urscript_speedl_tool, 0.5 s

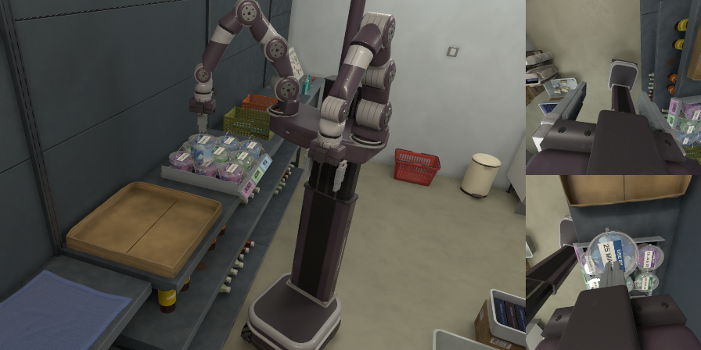R -193 612 1447, 0 100 -1, -98 0 20, 3. L 226 563 1007, 0 100 0, -79 0 61, 94. Base. Camera 905, 4 49 87, 100 -9 0

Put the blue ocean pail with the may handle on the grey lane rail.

speedl(in_tool([-0.270, 0.081, 0.000, 0.00, 0.00, 0.06]), a=5) # right
rq_move(255) # right
speedl(in_tool([0.000, 0.001, 0.000, 0.00, 0.00, 0.00]), a=5) # left
rq_move(0) # left
set_base([0.000, 0.000, 0.000])
